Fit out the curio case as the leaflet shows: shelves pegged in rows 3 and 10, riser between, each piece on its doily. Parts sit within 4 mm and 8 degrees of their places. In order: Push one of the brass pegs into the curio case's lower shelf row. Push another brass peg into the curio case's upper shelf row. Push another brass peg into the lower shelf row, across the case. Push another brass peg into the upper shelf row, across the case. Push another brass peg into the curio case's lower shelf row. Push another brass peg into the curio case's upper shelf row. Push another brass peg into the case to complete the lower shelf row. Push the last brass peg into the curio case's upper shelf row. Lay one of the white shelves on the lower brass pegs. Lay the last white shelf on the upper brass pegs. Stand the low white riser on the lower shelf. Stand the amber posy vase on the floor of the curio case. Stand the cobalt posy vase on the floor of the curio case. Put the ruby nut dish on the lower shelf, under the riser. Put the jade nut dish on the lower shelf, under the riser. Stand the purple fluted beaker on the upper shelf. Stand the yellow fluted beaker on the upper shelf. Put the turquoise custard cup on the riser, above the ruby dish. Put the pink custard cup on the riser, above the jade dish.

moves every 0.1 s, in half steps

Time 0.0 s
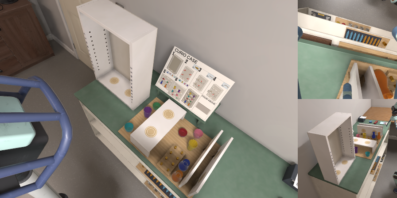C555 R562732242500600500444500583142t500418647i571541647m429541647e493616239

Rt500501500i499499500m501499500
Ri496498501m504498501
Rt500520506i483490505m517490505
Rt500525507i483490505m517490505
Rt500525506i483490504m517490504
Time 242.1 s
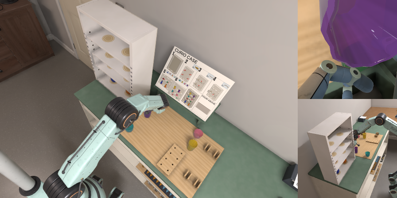C555 R528765410499592538497462592070t500528602i543525646m456525646e481655336

R501504502
hold
hold
R500480491
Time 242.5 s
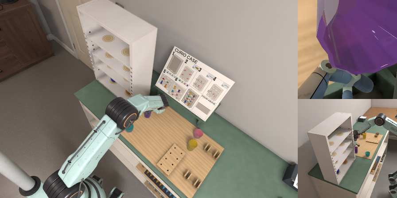C555 R528766410499592538497462592070t500528603i543525646m456525646e481656336

R501460484
R502446477
R500438473
R499442476
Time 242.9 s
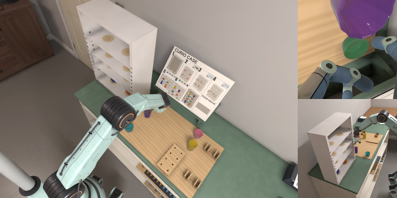C555 R528753405499592539497461592070t500528602i543525646m456525646e478647331

R501454479
R501474488
hold
hold
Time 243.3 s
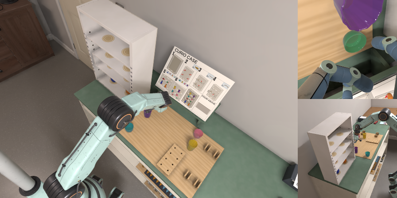C555 R529749403499592539497461592070t500528603i543525646m456525646e477643329

hold
R501516506
R500532513
R499544521
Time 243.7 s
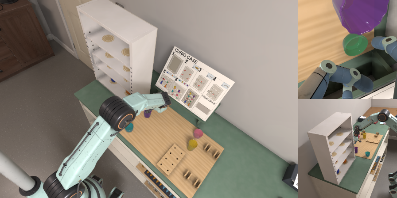C555 R529753405499592538497462592070t500528602i543525646m456525646e478646330

R500550522503498501500
R499550521
R500546518500500500500
R499534516
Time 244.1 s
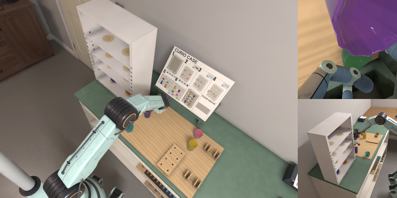C555 R528764410498592539496461592070t500528602i543525646m456525646e481653335

R499524512
R500514504
hold
R500500500
hold
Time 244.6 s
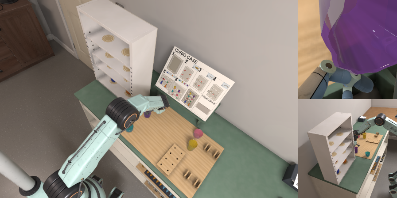C555 R528766411498592539496461592070t500528602i543525646m456525646e481656336

hold
hold
Ri488493500m512493500
hold
Ri490494500m510494500
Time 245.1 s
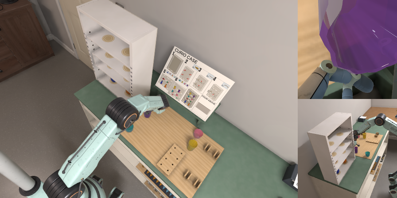C555 R528766411498592539496461592058t500528602i536521647m464521647e481656336

hold
Ri497498500m503498500
Ri495497500m505498500
Ri494496499m506497499
Ri493496499m507497499
Ri492497498m508497498
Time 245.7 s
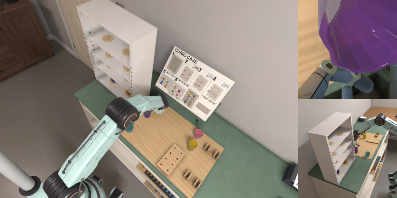C555 R528766411498592539496461592051t500528602i532517647m468517647e481656336

Ri491498498m509497498
Ri490499497m509498497
hold
R500498500
R500488500
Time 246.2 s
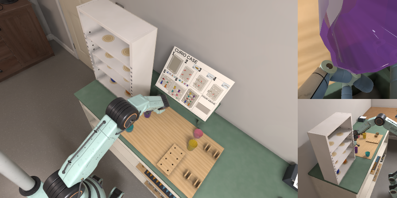C555 R528766411498592539496461592050t500528603i531517646m468517646e481656336

R500474500
R500454500
R500440496503500501500
R503436487511498504500
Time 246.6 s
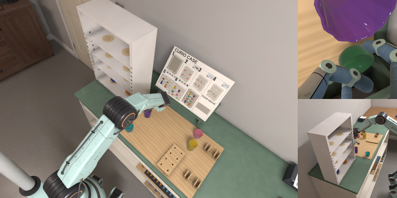C555 R529757410498592540496460592050t500528602i531517646m468517646e479651334

R505440475520494508500
R506456459530490511500
R505470448539488516500
R503478445548490516500
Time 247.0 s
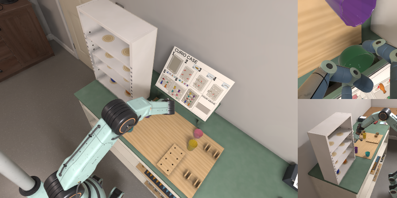C555 R529747403488581558495441581050t500528602i531517646m468516646e481644324

R498480447554492513500
R489478452555498510500
R479476459555504506500
R466474468554512504500
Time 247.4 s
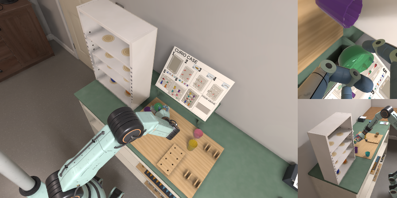C555 R526740393482550585499414551050t500528602i531517646m468516646e487642316

R452472475550520501500
R438468484543530501500
R425466493537538502500
R411464505527544500500
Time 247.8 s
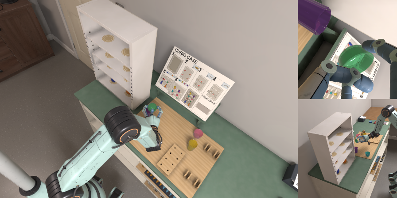C555 R514732390503520598507402519050t500528602i531517646m468516646e483639316

R402462514513548500500
R392462521499550503500
R386462527489548505500
R388466532479544511500
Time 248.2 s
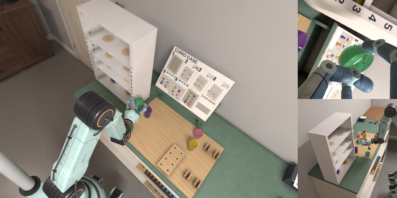C555 R493724394538518591514402514050t500528603i531517646m468516646e458627323

R392470535470538515500
R396474535465530520500
R403478534464524523500
R413484533463516524500
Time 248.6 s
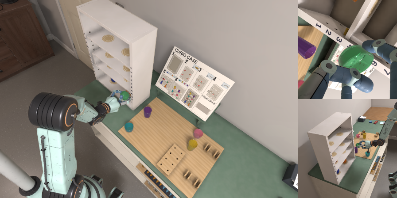C555 R474719399554540574528409530050t500528602i531517646m468516646e436616312

R421490534464510525500
R429492536466506526500
R440498546469502523500
R456504554472500521500
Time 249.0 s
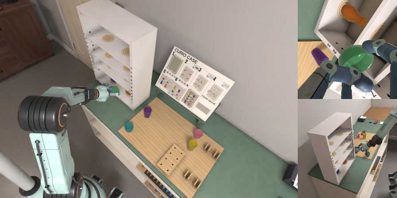C555 R456718408548569554546428551050t500528602i531517646m468516646e432615311

R478508554483500515500
R496510549493500508500
R503508528496500502500
R502502508
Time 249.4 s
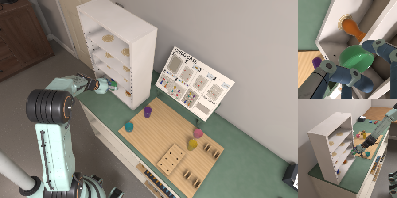C555 R453720417543577548551436557050t500528602i531517646m468516646e432619319

hold
hold
R508502507504500498500
R517504516505500497500
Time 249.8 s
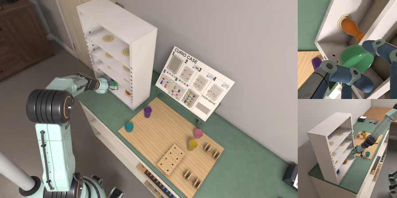C555 R454720418543576549551435556050t500528602i531517646m468516646e432619319

R529504526504500495500
R535504534504500495500
R535504538
R536504540
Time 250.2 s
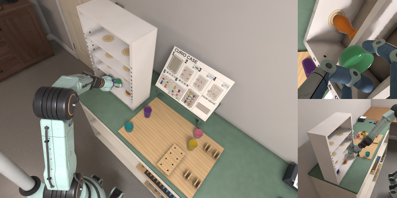C555 R460721425545574550549432555050t500528602i531517646m468516646e434622324

R532502533502500499500
R524502526
R515506517
R507508510
